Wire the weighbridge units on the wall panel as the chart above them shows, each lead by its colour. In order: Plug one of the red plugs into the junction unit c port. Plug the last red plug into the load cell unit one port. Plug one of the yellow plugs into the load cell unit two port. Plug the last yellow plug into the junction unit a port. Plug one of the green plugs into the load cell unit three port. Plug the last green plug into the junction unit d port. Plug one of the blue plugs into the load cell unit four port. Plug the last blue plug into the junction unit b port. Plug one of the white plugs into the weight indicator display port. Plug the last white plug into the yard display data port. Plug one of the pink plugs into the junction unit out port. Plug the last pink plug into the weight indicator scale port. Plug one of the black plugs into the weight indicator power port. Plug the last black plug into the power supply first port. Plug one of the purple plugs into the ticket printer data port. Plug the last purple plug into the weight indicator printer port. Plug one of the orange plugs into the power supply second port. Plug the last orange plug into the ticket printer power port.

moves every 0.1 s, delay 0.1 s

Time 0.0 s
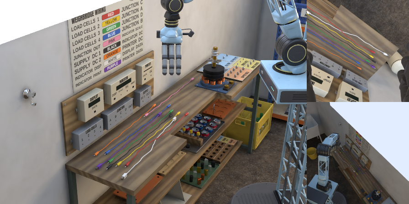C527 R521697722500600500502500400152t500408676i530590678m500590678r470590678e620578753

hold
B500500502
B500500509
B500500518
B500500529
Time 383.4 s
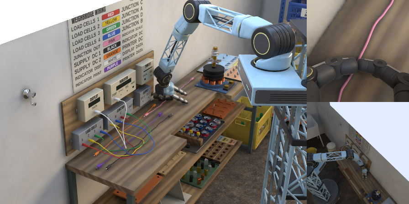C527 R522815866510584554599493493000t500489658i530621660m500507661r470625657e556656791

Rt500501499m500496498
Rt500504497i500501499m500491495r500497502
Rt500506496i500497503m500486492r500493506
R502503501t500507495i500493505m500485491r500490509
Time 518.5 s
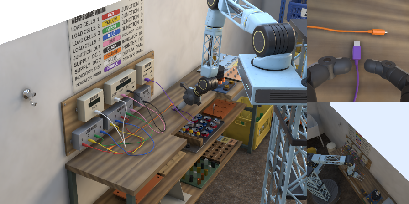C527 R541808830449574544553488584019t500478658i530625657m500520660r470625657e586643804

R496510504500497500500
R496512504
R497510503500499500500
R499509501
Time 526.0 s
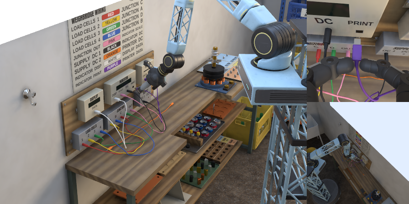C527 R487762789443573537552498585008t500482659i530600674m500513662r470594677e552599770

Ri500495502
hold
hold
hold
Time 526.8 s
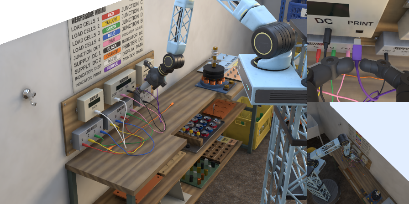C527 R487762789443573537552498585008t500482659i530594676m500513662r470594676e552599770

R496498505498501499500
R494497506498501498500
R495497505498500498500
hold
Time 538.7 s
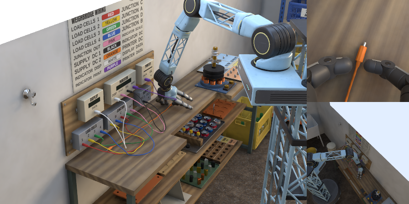C527 R528813847517585550597493478017t500479658i530624657m500519660r470630651e557649791

Rr500505493
R511515508r500505493
Rr500505493
R511513508r500505493
R511511508r500504493
R511511508r500504493
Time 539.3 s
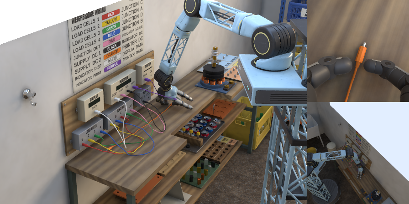C527 R528813847517585550597493478017t500479658i530624657m500519660r470631650e557649791

Rr500504493
Rr500504493
Rr500504493
Rr500504493
Rt500501500m500499500r500500498
Rt500504500m500495500r500496504
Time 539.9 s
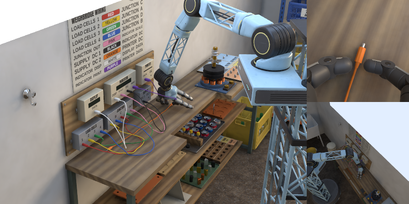C527 R528812847518585550597493477017t500479658i530624657m500519660r470631650e557649791

Rt500505500r500495505
Rt500505500m500494500r500497503
Rt500504500m500494500
Rt500504500m500494500
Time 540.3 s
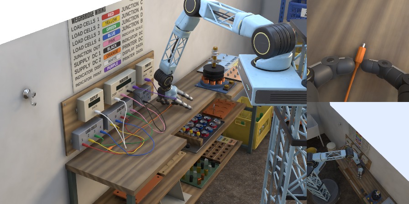C527 R528812847518585550597493478007t500483658i530624657m500514661r470623658e557649791

Rt500504500m500494500
Rt500504499m500494499
Rt500504499m500494499
Rt500505499m500495499
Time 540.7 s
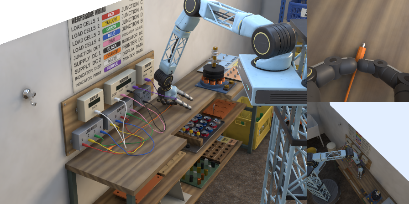C527 R528812847518585550597493478000t500487658i530624657m500508661r470623659e557649791

hold
Rt500505499
Rt500506499
hold
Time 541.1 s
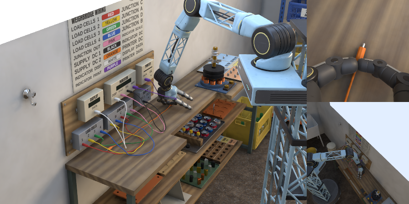C527 R528812847518585550597493478000t500489659i530624657m500507662r470623659e557649791

Rt500503498
Rt500504496i500498502m500492495r500501499
Ri500496503r500499501
Ri500495504m500491495r500498502
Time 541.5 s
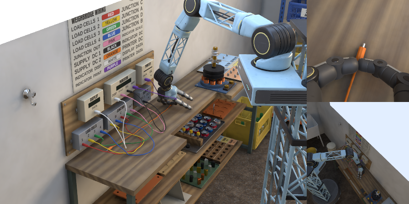C527 R528812847518585550597493477000t500489659i530624657m500508661r470623659e557649791

Rt500505497i500495505m500491495r500497502
Ri500496503m500490495r500497502
Rt500506496i500494505m500490494r500497502
Rm500489494r500494504
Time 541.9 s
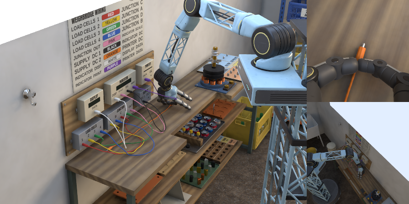C527 R528812847518585550597493478000t500489658i530618663m500507661r470619662e557649791

Rt500507496i500494504m500488493r500492505
Ri500494504r500492505
Rt500508496i500494504m500487493r500495504
Rt500508495i500496503m500486492r500496503
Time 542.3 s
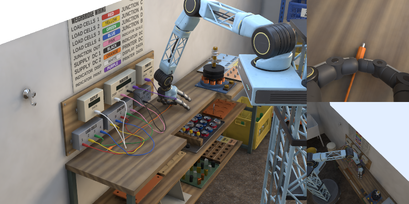C527 R528812847518585550597493478000t500489658i530611667m500507661r470611667e557649791

Ri500497502r500497502
Rt500504496i500502498m500492494r500501499
Rt500495499i500511492m500504498r500506496
Rt500489500i500515489m500512499r500509493
Rt500490501m500512500r500513490
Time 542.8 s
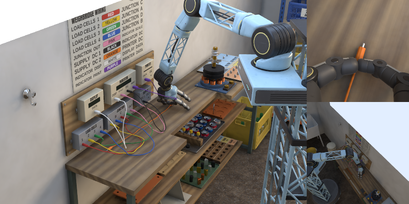C527 R528812847518585550597493478000t500488658i530611667m500507660r470611667e557649791

Rt500493501i500508494r500513489
Rr500511491
Rt500498500r500508493
hold
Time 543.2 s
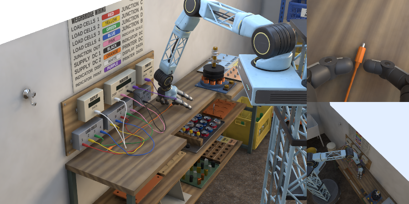C527 R528812847518585550597493477016t500480658i530624657m500519660r470626656e557649791

Rt500499500r500501499
Rr500499501
Rr500498502
Rr500497503
hold
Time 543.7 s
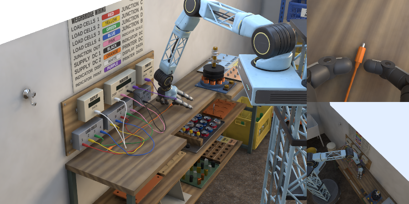C527 R528812847518585550597493477018t500478658i530625657m500519660r470628654e557649791

Rr500499501
Rr500499500
Rr500499500
R511509506
R513503504r500504496
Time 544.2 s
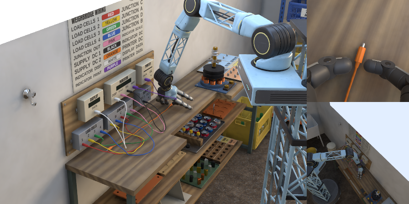C527 R528812847518585550597493478018t500478658i530625657m500519660r470623659e557649791

R514498503
R513495502r500506493
R510496501r500507492
Rr500507492
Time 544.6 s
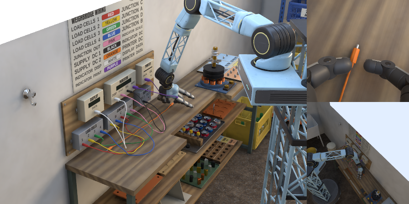C527 R531809847519584551597492477018t500478658i530625657m500519660r470622659e557645791

Rr500508491
Rr500508491
Rr500508490
R503504503r500508489
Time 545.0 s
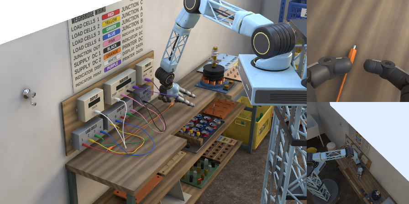C527 R532808846521583551597490477018t500478658i530625657m500519660r470625657e557645790

R500508505r500509489
R497512507501499500500r500508489
R497515507r500508489
R500516506501499499500r500507490
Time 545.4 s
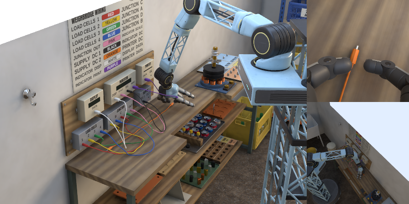C527 R530809847520583551597491477018t500478658i530625657m500519660r470629652e556646790

R503517505501499498500r500506491
R506517505r500505492
R508515506r500505493
Rr500504493
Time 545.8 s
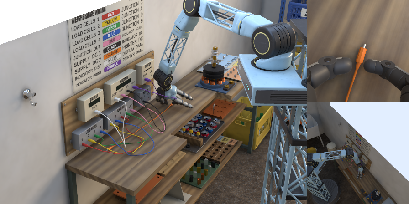C527 R528812847518584551597493478018t500478658i530625657m500519660r470632650e556649790

Rr500504493
Rr500504493
Rr500504494
R509512506r500503494
R509511506r500503494
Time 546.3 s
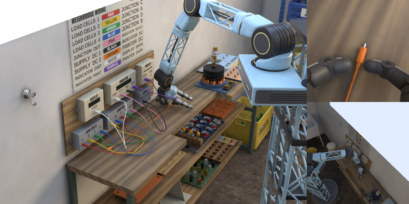C527 R528812847517585550597493479018t500478658i530625657m500519660r470632650e557649791

R509509506r500503494
R509508507r500504494
Rr500504494
R508510506r500504494
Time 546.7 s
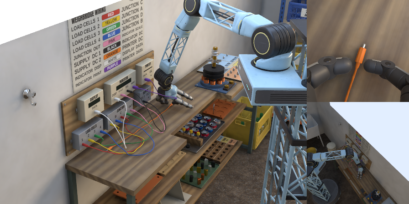C527 R528812847517585550597493478018t500478658i530625657m500519660r470631650e557648791

Rr500504494
Rr500504493
Rt500502500m500498500r500499501
Rt500505500m500495500r500495505
Rr500495505
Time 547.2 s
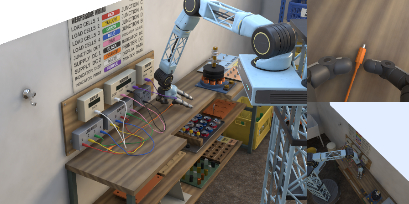C527 R528812847517584551597493478016t500479658i530625657m500519660r470629653e557648791

Rt500504500m500495500
Rt500504500m500495500
Rm500495500
Rt500504500m500495500r500502498
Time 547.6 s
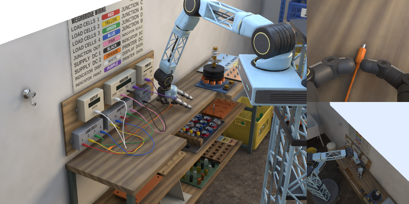C527 R528812847517584551597493478005t500484658i530625657m500512660r470623659e557648791

Rt500504500m500495500
Rt500504500m500495500
Rt500505500m500495500
Rt500505499m500494499
Rt500505499m500495499
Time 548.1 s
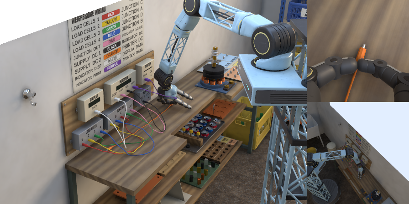C527 R528812847517584551597493478000t500488659i530625657m500508661r470622659e556648791

Rt500506499
hold
Rt500502498m500496497
Rt500506495i500497502m500489493r500501499
Rt500510492i500494505m500482488r500497502
Rt500514490i500493506m500477484r500494505
Ri500492506r500492506
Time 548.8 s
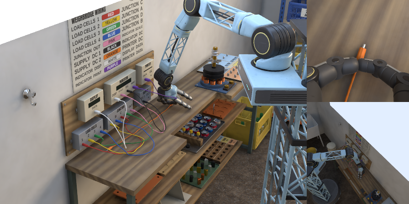C527 R528812847517584551597493478000t500490659i530621660m500507661r470618663e557648791

Ri500492506r500494504
Ri500492506r500496503
Ri500492505r500499501
Ri500492505
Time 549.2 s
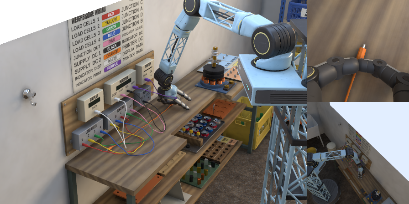C527 R528812847517584551597493478000t500490658i530612667m500507661r470608670e557648791

Ri500492505
Ri500492505
Ri500492505r500499500
R500501501500500500500i500494503
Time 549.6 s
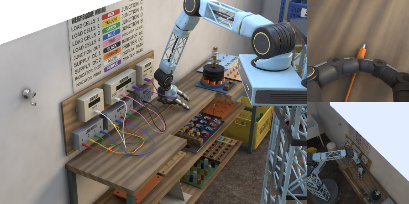C527 R528812847517584551597493478000t500490658i530602673m500507661r470609670e556648791

Rr500499500
Rr500495503
Ri500498501r500493504
Ri500497501
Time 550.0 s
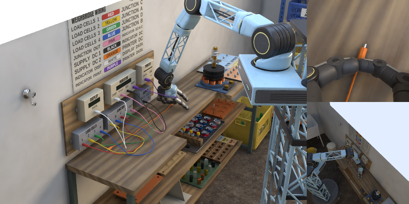C527 R527811847516585550597494478000t500490658i530597675m500507661r470605672e557647791

R503505502
Rr500497501
R500500500500500500500r500497501
Rr500497502
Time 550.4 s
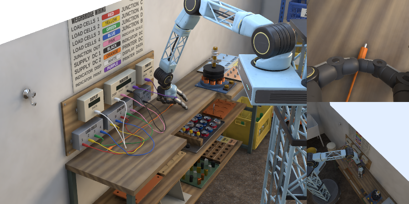C527 R527811847516585550597494478000t500490658i530594676m500507661r470601674e557647791

Rr500495502
hold
Rr500498501
Rr500497501
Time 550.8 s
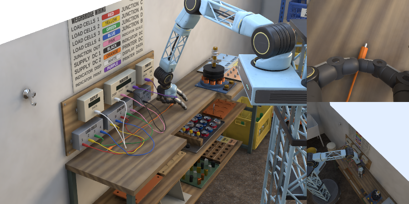C527 R527810847516586549597494478000t500490658i530594676m500507661r470597675e557646791

R500500500500500500500
hold
hold
hold
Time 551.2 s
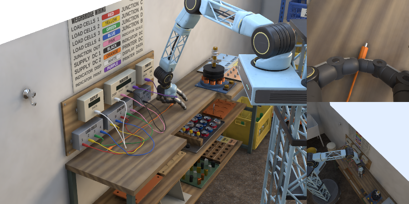C527 R527810847516586549597495478000t500490658i530594676m500507661r470595676e558646791

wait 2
Rt500509494i500506497m500483489r500505498
Rt500499497i500517491m500498495r500512494
Rt500490500i500528482m500510498r500525485
Rt500489501m500512500
